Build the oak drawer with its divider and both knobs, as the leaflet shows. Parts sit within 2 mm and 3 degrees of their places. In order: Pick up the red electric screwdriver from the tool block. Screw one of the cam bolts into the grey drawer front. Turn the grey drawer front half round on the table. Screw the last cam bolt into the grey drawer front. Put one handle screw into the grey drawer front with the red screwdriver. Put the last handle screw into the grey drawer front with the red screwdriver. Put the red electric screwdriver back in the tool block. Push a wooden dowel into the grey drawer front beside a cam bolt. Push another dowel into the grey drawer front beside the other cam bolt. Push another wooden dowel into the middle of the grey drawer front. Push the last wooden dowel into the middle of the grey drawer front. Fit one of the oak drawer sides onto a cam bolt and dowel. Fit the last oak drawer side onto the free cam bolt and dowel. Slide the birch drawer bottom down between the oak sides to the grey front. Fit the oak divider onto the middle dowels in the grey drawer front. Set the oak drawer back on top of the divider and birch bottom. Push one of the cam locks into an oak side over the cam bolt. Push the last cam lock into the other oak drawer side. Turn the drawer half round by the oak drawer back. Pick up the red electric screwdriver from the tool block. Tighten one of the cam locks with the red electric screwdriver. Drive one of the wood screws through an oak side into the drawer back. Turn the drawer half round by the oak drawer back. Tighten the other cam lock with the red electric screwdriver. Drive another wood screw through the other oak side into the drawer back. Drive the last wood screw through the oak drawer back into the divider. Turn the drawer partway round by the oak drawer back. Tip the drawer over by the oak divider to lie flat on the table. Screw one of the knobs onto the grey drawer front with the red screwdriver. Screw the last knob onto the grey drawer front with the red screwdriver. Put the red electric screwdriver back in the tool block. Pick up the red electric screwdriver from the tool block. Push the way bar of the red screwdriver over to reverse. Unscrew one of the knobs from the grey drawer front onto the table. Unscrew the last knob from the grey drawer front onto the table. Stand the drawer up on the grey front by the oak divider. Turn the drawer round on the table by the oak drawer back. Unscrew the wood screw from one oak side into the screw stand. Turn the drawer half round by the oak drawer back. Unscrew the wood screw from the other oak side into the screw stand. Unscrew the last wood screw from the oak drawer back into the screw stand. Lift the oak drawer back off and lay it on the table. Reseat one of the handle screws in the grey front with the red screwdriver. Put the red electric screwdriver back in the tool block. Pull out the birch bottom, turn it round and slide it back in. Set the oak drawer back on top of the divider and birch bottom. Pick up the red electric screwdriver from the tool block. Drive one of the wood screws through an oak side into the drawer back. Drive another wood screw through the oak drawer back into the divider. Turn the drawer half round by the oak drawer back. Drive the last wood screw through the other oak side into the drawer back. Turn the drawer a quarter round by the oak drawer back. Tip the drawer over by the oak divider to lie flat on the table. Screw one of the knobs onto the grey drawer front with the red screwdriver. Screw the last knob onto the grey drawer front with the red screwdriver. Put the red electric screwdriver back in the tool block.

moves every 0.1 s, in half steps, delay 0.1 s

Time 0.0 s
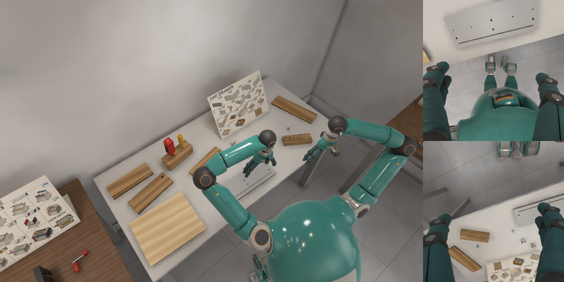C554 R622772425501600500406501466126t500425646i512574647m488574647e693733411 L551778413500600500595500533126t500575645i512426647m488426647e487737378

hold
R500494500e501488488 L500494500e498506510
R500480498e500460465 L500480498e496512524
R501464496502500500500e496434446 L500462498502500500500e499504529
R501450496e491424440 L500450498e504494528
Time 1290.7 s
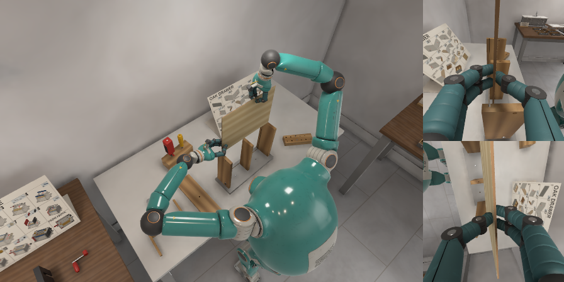C554 R545719468489599509440486579000t500493644i512506646m488506646e620692463 L509767441576529559561502421000t500508644i512494646m488495645e441741335

Lt500463471
Rt500534475i500463473
hold
R498496500502500500500 L498502501
R496496499504500501500 L495502503502500500500e497514497
R494496499504500501500 L495502503504500499500e496520499
R494496499504500501500 L495502503e498516501
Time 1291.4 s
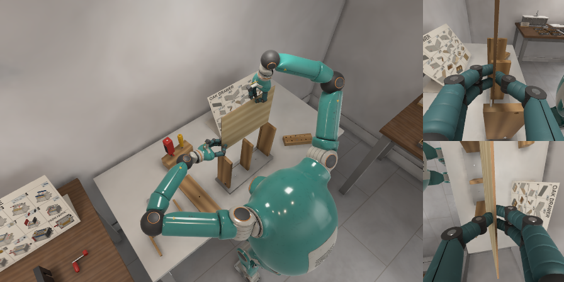C554 R545719468489599510440485579000t500493644i512506646m488506646e619691463 L508767441575528559561503421000t500508644i512494646m488495645e441742335

L498500501502500500500e499508498
hold
L500502500
hold
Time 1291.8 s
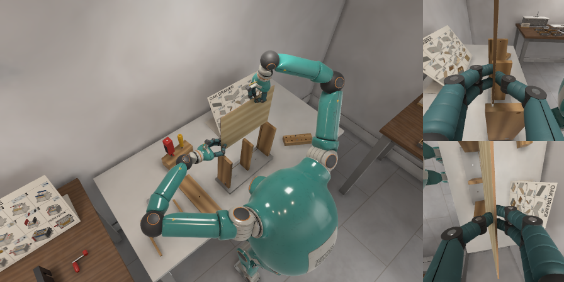C554 R544719468489599512440484578000t500493644i512506646m488506646e619691462 L508768441575527560562504421000t500508644i512494646m488495645e440744335

hold
R500500500 L500502500
R500500502 L500504500
R500500502
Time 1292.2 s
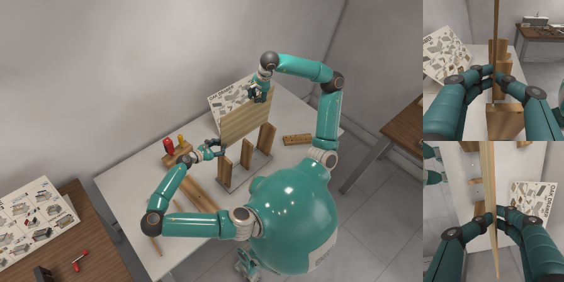C554 R544719468489599512440484578000t500493644i512506646m488506646e619691462 L508768442575527560562503421000t500508644i512494646m488495645e440744335

L498502500
hold
hold
R502500500 L500502500
R500504500 L500506500e498516501
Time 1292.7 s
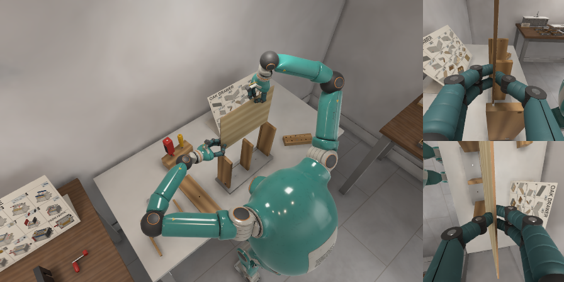C554 R544719468489599512440484578000t500493644i512506646m488506646e619691462 L508768442575527560562503421000t500508644i512494646m488495645e440745336

R500506500 L500510500
R500508500 L499510498
R502506499 L499508498
R502508499 L500512498e498518500
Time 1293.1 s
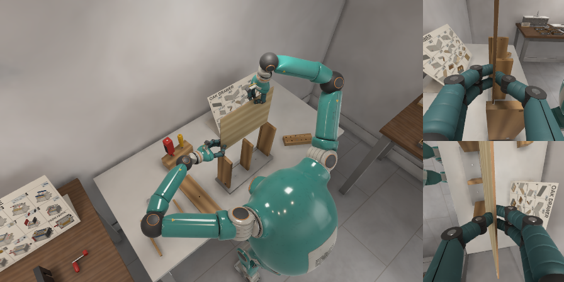C554 R544721468489599512440484578000t500493644i512506646m488506646e619692463 L507770442575527560562503421000t500508644i512494646m488495645e440747336

R500498500 L500500500e500500500
hold
hold
hold
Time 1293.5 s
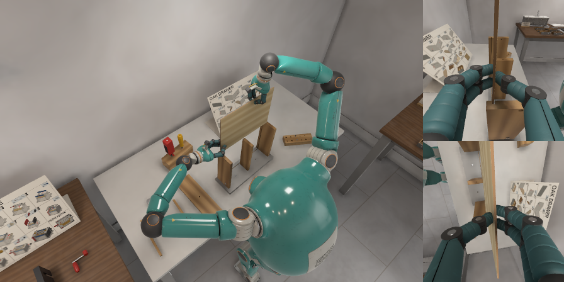C554 R544721468489599512440484579000t500493644i512506646m488506646e619692463 L507770442575527560562504421000t500508644i512494646m488495645e440747335

hold
hold
R500496500 L502498500
R502494500 L502496500
L504496499e498512500
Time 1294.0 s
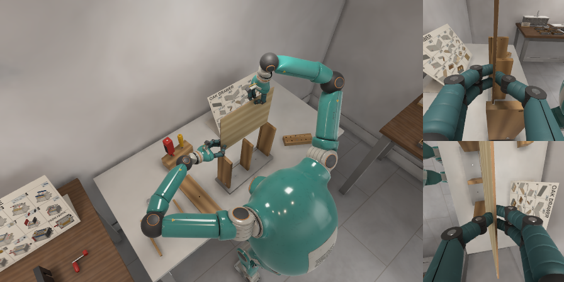C554 R544721468489599512440484579000t500493644i512506646m488506646e619692463 L508770442575527560562503421000t500508644i512494646m488495645e440747336

R504496499
Li500533478
L500498500
R500498500
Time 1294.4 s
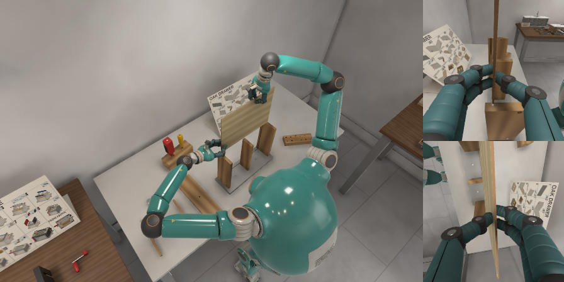C554 R545720468489599512440484578000t500493644i512506646m488506646e620692463 L508769442575527560562503421000t500508644i512494646m488495645e440749336

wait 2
R500502500 L500504500
R500506500 L500508500
R500508500 L500510500e498516500
R500508500 L500510500e499520504
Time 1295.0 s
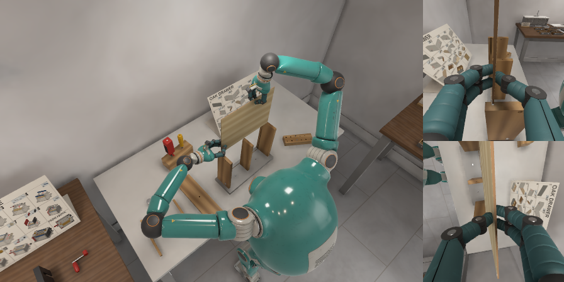C554 R545721468489599512440484578000t500493644i512506646m488506646e620692463 L508770442575527560562503421000t500508644i512494646m488495645e440749336

R500510500 L500510500e498518500
R500510500 L500510500e500514502
R500498500 L500500500e500498500
Le500494500
